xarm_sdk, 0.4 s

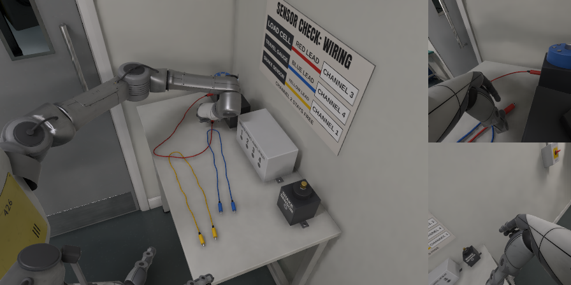R 470 -79 328, 45 74 -50, 84 -55 -5, 104, tips 9 -10 133, 25 112 135, 7 113 135, -11 113 131. L 566 669 33, 16 39 -91, 92 -40 -1, 10, tips 17 -32 122, 18 -70 124, 7 -47 80, -11 -43 71. Camera 525 -321 894, 4 70 -71, 100 -5 0
right.set_servo_cartesian([469.9, -79.4, 328.3, -174.5, -60.1, 52.1])
right.set_gripper_position(850)
right.move_thumb(8.8, -9.9, 133.1)
right.move_index(24.9, 112.2, 134.9)
right.move_middle(6.5, 112.7, 135.3)
right.move_ring(-11.4, 113.1, 131.4)
left.set_servo_cartesian([565.9, 669.2, 33.0, -179.6, -24.9, 66.5])
left.set_gripper_position(82)
left.move_thumb(16.6, -32.1, 122.3)
left.move_index(18.1, -69.9, 123.6)
left.move_middle(6.9, -46.9, 80.1)
left.move_ring(-10.9, -43.3, 71.0)

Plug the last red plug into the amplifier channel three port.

right.set_servo_cartesian([470.0, -79.2, 328.3, -174.5, -60.2, 52.1])
left.set_servo_cartesian([573.4, 684.2, 4.0, -179.7, -25.0, 66.4])
left.set_gripper_position(86)
left.move_thumb(16.5, -32.3, 122.3)
left.move_index(17.7, -69.7, 123.5)
left.move_middle(6.9, -47.0, 80.3)
left.move_ring(-10.9, -43.4, 70.5)
